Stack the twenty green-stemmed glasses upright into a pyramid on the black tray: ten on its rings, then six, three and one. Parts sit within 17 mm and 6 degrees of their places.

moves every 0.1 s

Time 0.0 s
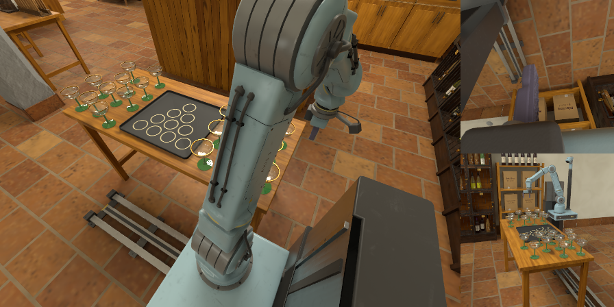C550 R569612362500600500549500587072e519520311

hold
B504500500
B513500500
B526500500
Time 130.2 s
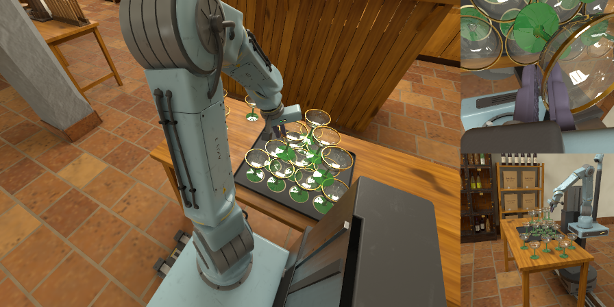C550 R548616367539592495591460487008e488520316

R526503478
R516504486
R507502494
hold
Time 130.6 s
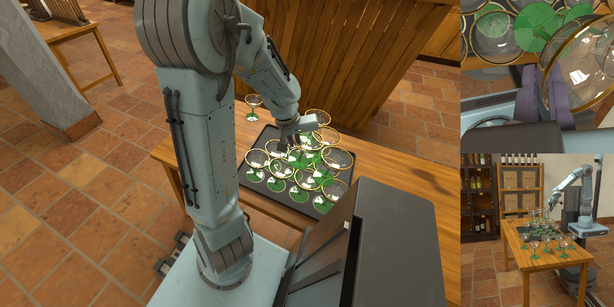C550 R556617360540592494590460486008e492520315

hold
hold
R501506500
R501512499500500499500
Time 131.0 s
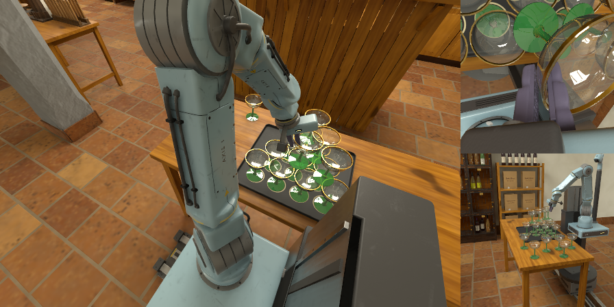C550 R556618360540592494590460486008e491520317

R501514499
R500513500500500499500
R500511500
R500508500
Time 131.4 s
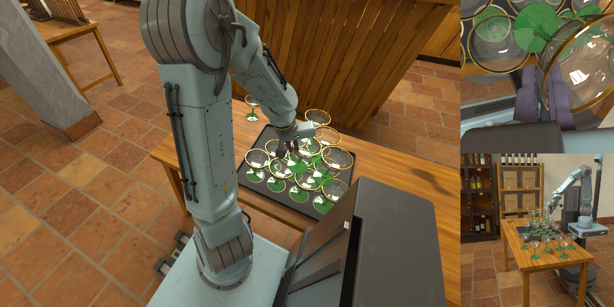C550 R556623360541591494590459486008e490522322

R500504500
hold
hold
R500500500500500500518
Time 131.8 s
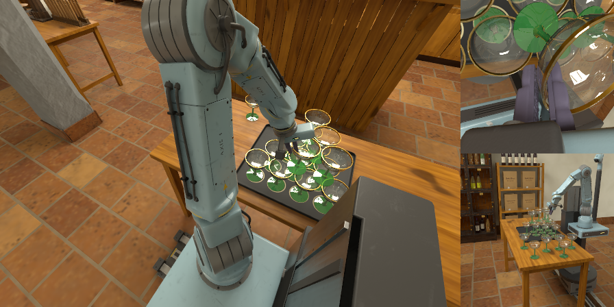C550 R556625360541591494590459486008e490522323

hold
hold
hold
R499498500
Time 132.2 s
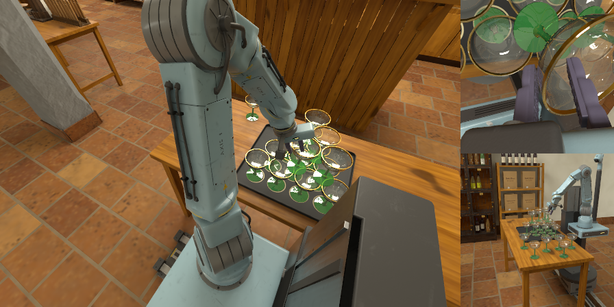C550 R556625360541591494590459486027e490522323

R493490501
R487481502
R485473503
R485469505
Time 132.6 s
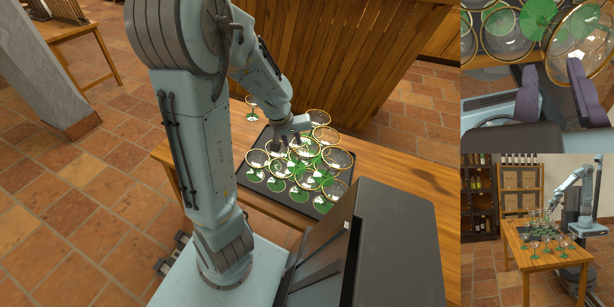C550 R551616361541591494590459486027e489519315

R480477514
R475489525499500500500
R469499535
R468505537
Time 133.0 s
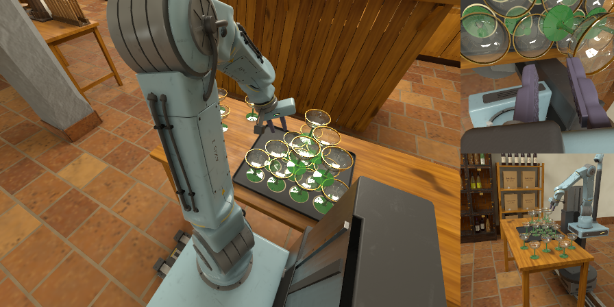C550 R539612373541591494590458486027e485520314

R468508538
R468510539
R469511539501500501500
R469512540
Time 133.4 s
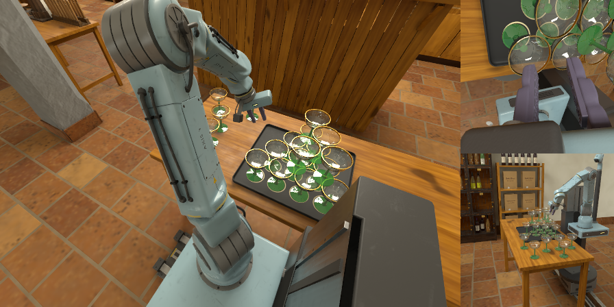C550 R527616388541591494590459486027e475527327

R469512539e478521529
R467512539e478523528
R467512539e481523526
R469512538500500501500e484524526
